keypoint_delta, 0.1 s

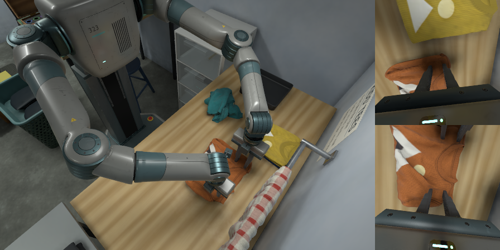R 105 804 251, 10 99 6, 74 -3 -67, 34. L 229 803 369, -1 100 -8, 74 -4 -67, 34. Base. Camera 1608, 0 82 57, 100 0 0

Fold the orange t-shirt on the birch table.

R498502502505499496496500504 L498502502496501503505500495 B500500500
